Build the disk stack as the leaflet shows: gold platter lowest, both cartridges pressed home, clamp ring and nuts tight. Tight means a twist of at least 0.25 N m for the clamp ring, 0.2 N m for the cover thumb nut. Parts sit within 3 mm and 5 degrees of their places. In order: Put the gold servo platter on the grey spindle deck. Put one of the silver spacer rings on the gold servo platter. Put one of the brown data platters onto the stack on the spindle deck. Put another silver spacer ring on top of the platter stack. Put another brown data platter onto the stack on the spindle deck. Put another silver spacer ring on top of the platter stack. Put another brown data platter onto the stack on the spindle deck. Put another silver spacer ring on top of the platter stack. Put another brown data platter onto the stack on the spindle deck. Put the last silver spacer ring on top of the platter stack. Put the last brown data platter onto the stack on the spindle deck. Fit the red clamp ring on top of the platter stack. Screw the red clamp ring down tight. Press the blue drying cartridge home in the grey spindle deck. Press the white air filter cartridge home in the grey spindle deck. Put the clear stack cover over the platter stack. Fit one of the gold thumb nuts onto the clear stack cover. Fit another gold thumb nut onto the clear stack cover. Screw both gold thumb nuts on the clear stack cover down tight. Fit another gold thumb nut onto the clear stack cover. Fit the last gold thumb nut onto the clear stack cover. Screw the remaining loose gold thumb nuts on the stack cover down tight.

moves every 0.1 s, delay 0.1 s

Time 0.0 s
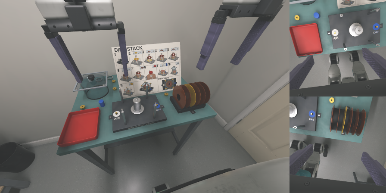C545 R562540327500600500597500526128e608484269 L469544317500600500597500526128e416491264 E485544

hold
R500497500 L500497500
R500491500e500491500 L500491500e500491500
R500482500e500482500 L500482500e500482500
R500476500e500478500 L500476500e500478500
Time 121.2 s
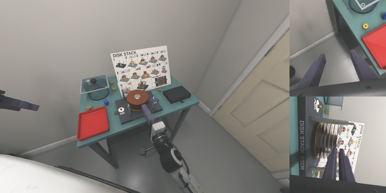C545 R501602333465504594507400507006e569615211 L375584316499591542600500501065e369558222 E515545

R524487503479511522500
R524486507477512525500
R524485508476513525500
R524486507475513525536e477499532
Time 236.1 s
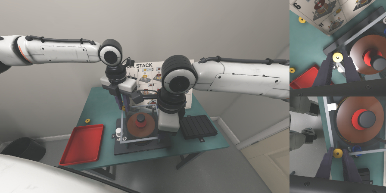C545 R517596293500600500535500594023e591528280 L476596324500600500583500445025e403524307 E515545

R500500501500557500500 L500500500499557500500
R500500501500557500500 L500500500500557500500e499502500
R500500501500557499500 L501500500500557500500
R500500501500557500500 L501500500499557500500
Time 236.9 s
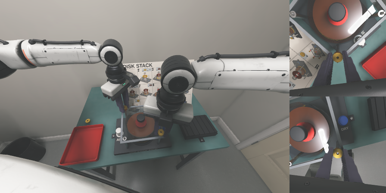C545 R517596293500600500592500461023e591523279 L476596324499600501442500419025e404527307 E515545

R501500501500557500500 L500500499499557500500
R501500501500554500512e498490498 L500500499499554500510
R501500501500539500500 L500500499499539500500
R501500501500522500500 L500500499499522500500
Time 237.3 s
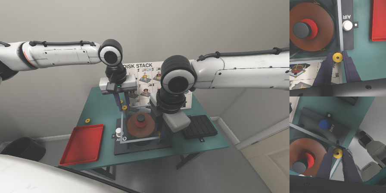C545 R517596293500600500526500403023e590519278 L476596324500600501400500497025e403528307 E515545

R501500500500510500500 L500500499499510500500
hold
hold
hold
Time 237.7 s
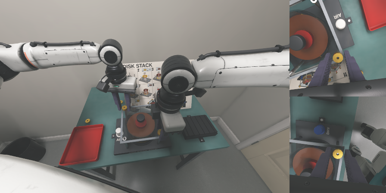C545 R517596293500600500512500401035e590518278 L476596324500600500401500510035e403529308 E515545

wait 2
R500500500500482500500 L500500500500482500500
R500500500500463500500 L500500500500463500500e502496500
R500500500500452500500 L500500501500452500500
R500500500500446500500 L500500501501446501500
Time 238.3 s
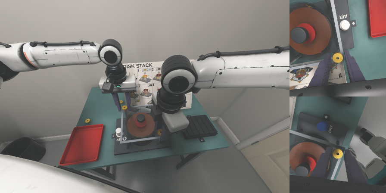C545 R517595293500600500539500408035e590520278 L476596324500600500401500483035e403528307 E515545

R500500500500444500500e500506502 L500500500500444501500e500496499
R500501500500443500500 L500500499500444500500
R500500500500443500500 L500500500501443500500
R500500500500443500500 L500500500500443500500e500495499
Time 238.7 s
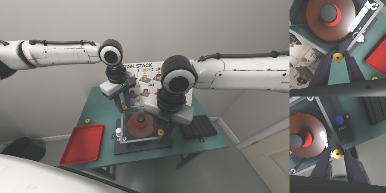C545 R517596293499600500597501477035e591525279 L476596324500600500455500411035e403527307 E515545

R500500500500443500500 L500500500500443500500
R500500500500443500500e499504501 L500500500500443500500
R500500500500443500500 L500500500500443500500
R500500500501443500500 L500499500500443500500e502496500
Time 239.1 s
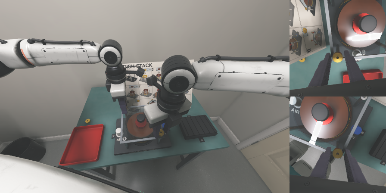C545 R517596293499600500587501549035e591527279 L476596324500600500528500404035e403525307 E515545

R500500500501444500500 L500500500500443500500
R500500500500444500500 L501500500500443500500e502495500
R500500500500443499500 L500500500500443500500
R500500500500443500500 L500500500500443500500
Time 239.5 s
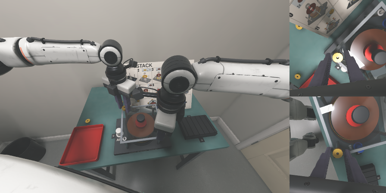C545 R517596293500600500510500600035e591530280 L477596324500600500595500468035e404523307 E515545

R500500500500443500500e500503500 L499500500500443500500e501495499
R500500501500443500500 L500500500500443500500
R500500500500443500500 L501500500500444500500
R500500500500443500500e501503500 L500500500500444500500e501494499
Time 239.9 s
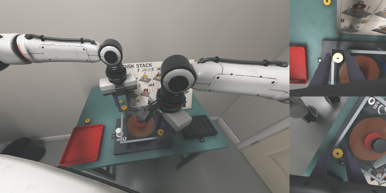C545 R517595293500600500431500572035e591532280 L476596324500600500586500551035e404522307 E515545

R500500500501443500500 L500500500500443500500
R500500500500446500465 L500500500500446500465
R500500500500461500500 L500500500500461500500
R500500500500478501500 L500500500500478500500
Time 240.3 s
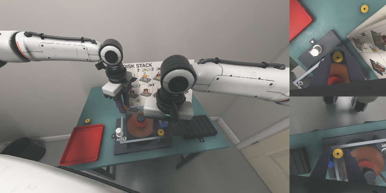C545 R517595293500600500400500500035e590533281 L476596324500600500523500597035e404520306 E515545

R500500499500491500500 L500500500500490500500
L500500500
R500500500500500500500
hold
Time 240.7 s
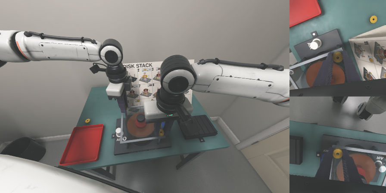C545 R517595293500600500401500487023e591534280 L476596324500600500509501600024e404520306 E515545

hold
hold
R500500500500518500500 L500500500500518500500e500499500
R500500500500537500500 L500500500500537500500
R500500500500548500500e502494499 L500500500500548500500
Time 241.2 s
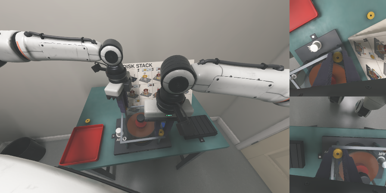C545 R517596293500600500401500514023e591533280 L476596324499600500536500593024e404520306 E515545

R500500500500553500500 L500500500500554499500
R500500500500556500500 L500500500500556499500e499503500
R500500500500557500500 L500500500500557500500
R500500500500557500500 L500500500500557500500
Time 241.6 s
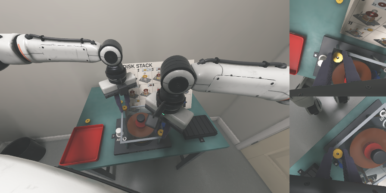C545 R517596293500600500443500582023e591531280 L476596324500600500593500537024e404522307 E515545

R500500500500557500500e501494499 L500500500500557500500e499502500
R500500500500557500500 L500500500500557500500
R501500500500557500500 L500500500500557500500
R501500500500557500500 L500500500500557500500
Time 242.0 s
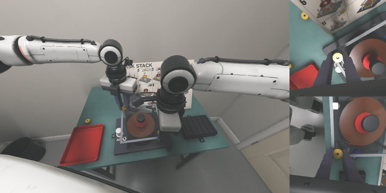C545 R517596293500600500525500597023e591529280 L476596324500600500589500454024e404524307 E515545

R500500500500557500500e500492499 L500500500500557500500e500502500
R500500500500557500500 L500500500500557500500
R500500500500557500500 L500500500500557500500
R500500500500557500500 L500500500499557500500e500503501
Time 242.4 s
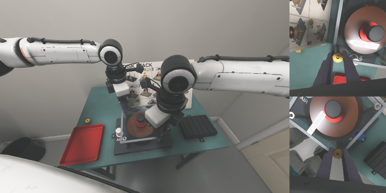C545 R517596293500600500590500544023e591526280 L476596324500600500523500403024e403525307 E515545

R500500500500557500500 L500500500499557500500
R500500500500557500500e499492499 L500500500500557500500
R500500500500557500500 L500500500500557500500
R500500500500556500500 L500500500499557500500e499502500
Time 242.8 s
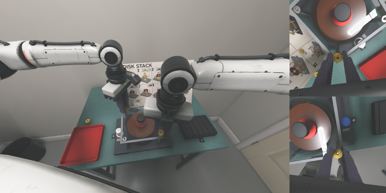C545 R517596293500600500592500461023e590524279 L476597324500600500441500419024e403527307 E515545

R500500500500556500500 L500500500499557500500
R500500500500557500500e499490498 L500500500500557500500
R500500500500554500512 L500500500500554500511
R500500500500539500500 L500500500500539500500
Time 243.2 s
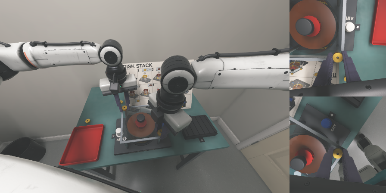C545 R517596293500600500542500409023e590521279 L476596324500600500402500480024e403528307 E515545

R500500500500523500500 L500500500500522500500
R500500500500510500500 L500500500500509500500
hold
hold
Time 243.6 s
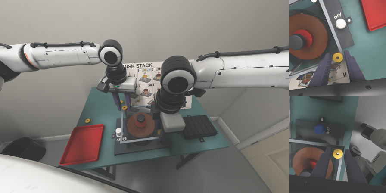C545 R517596293500600500513500401035e590519278 L476596324500600500400500510035e403529308 E515545

L500500500500500500500
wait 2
R500500500500482500500 L500500500500482500500e499495499
R500500500500464500500 L500500500500463500500
R500501500500452500500e501506501 L500500500500452500500
R500500501500446500500 L500500500500447500500
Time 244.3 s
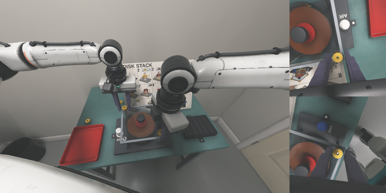C545 R517596293500600500547500412035e590521279 L476596324500600500403500474035e403528307 E515545

R500500500500444500500 L500500500500444500500e501496500
R500500500500443500500 L500500500500443500500
R500500500500443500500 L500500500500443500500
R500500500500443500500 L500500500500443500500e500495499
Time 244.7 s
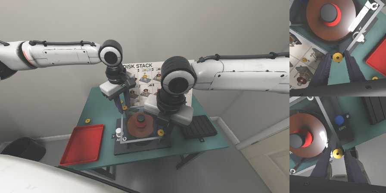C545 R517596293500600500594500466035e591524279 L476597324500600500446500416035e403527307 E515545

R500500500500443500500e499505501 L500500500500443500500
R500500500500443500500 L500500500500443500500
R500500500500443500500 L500500500500443500500
R500500500500443500500e499505501 L500500500500443500500
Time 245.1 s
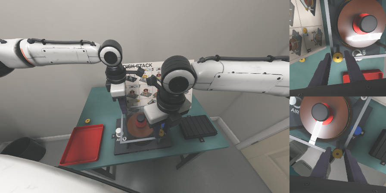C545 R517596293500600500587500549035e591527280 L476597324500600500528500404035e403525307 E515545

R500500500501443500500 L500500500500443500500e503495500
R500500500501443500500 L500500499500443500500
R500500500500444500500 L500500500500443500500
R500500500500444500500 L500500500500444500500e500495499
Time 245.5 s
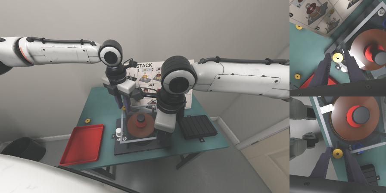C545 R517596293500600500509500600035e591530280 L476597324500600500595500469035e403524307 E515545

R500500500500443500500 L500500500500444500500
R500500500500443500500e498503501 L500500500500443500500
R500500500500443500500 L500500500500443500500
R500501500501443500500 L500500500500443500500e501494499
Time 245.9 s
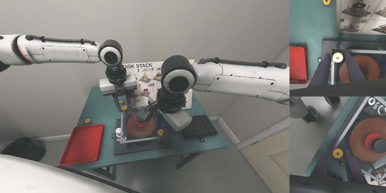C545 R517596293500600500431500572035e591532280 L476597324500600500586500551035e404522307 E515545

R500501500501443500500 L500500500500443500500
R500500500500446500465e500500500 L500499500500446500465
R500499500500461500500 L500500500500461500500
R500499500500478500500 L500500500500478500500
